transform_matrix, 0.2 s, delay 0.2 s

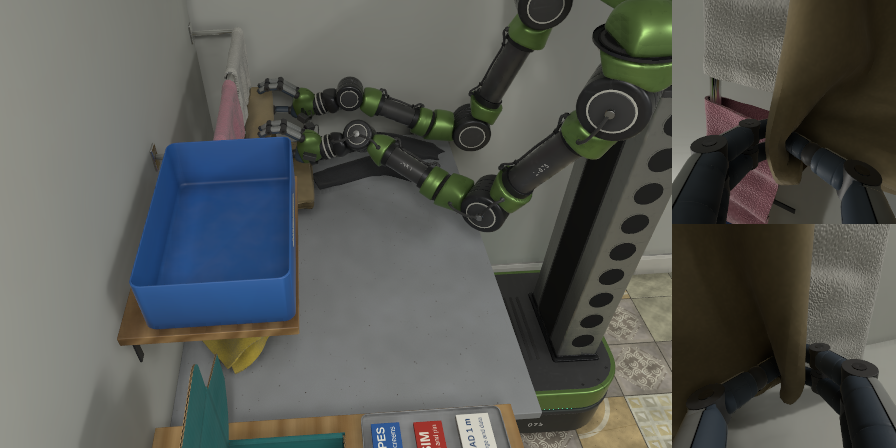R 756 -292 221, 94 0 35, -35 7 93, 3, tips 0 -8 141, 12 12 146, -12 13 146. L 742 -90 221, 94 0 35, 35 -7 -93, 2, tips 0 8 141, 12 -11 145, -12 -12 146. Base. Camera 591 1063 1001, -1 -73 -68, -100 4 -3
right matrix: 0.025 -0.349 0.937 0.756 0.997 0.072 0.001 -0.292 -0.067 0.934 0.350 0.221; gripper: 0.003; thumb: 0.000 -0.008 0.141; index: 0.012 0.012 0.146; middle: -0.012 0.013 0.146
left matrix: -0.020 0.351 0.936 0.742 -0.998 -0.066 0.004 -0.090 0.063 -0.934 0.352 0.221; gripper: 0.002; thumb: 0.000 0.008 0.141; index: 0.012 -0.011 0.145; middle: -0.012 -0.012 0.146
base: 0.000 0.000 0.000

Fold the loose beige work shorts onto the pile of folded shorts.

right matrix: 0.029 -0.412 0.911 0.804 0.998 0.070 0.000 -0.289 -0.064 0.908 0.413 0.210; gripper: 0.000; thumb: 0.000 0.006 0.134; index: 0.012 -0.004 0.138; middle: -0.012 -0.003 0.138
left matrix: -0.023 0.414 0.910 0.790 -0.998 -0.065 0.004 -0.087 0.061 -0.908 0.415 0.210; gripper: 0.000; thumb: 0.000 -0.007 0.134; index: 0.012 0.005 0.138; middle: -0.012 0.004 0.139
